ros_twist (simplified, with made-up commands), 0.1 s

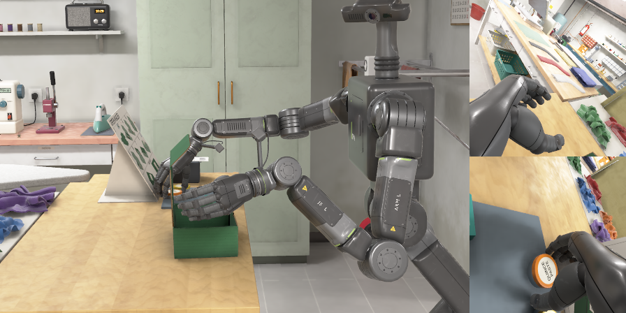R 585 -399 25, 17 -12 -98, 67 74 3, 71, tips 15 4 124, 21 90 125, 4 90 125, -12 91 122, -28 92 108. L 516 336 190, 92 -28 -27, -29 -96 0, 62, tips 15 -9 124, 21 -85 125, 4 -86 125, -13 -86 122, -27 -88 110. Base. Camera 468 1941 581, -3 -98 -19, -100 4 -1

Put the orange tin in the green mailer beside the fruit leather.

right_twist: {linear: {x: 0.000, y: 0.000, z: 0.000}, angular: {x: 0.00, y: 0.00, z: 0.00}}
right_gripper: {position: 0.070}
right_thumb: {thumb_x: 0.000, thumb_y: 0.016, thumb_z: 0.000}
right_index: {index_x: 0.000, index_y: -0.016, index_z: 0.000}
right_middle: {middle_x: 0.000, middle_y: -0.016, middle_z: 0.000}
right_ring: {ring_x: 0.000, ring_y: -0.011, ring_z: 0.000}
right_little: {little_x: 0.000, little_y: -0.015, little_z: 0.005}
left_twist: {linear: {x: 0.000, y: 0.000, z: 0.000}, angular: {x: 0.00, y: 0.00, z: 0.00}}
left_gripper: {position: 0.062}
left_thumb: {thumb_x: 0.000, thumb_y: 0.000, thumb_z: 0.000}
left_index: {index_x: 0.000, index_y: 0.000, index_z: 0.000}
left_middle: {middle_x: 0.000, middle_y: 0.000, middle_z: 0.000}
left_ring: {ring_x: 0.000, ring_y: 0.000, ring_z: 0.000}
left_little: {little_x: 0.000, little_y: 0.000, little_z: 0.000}
cmd_vel: {linear: {x: 0.000, y: 0.000}, angular: {z: 0.00}}
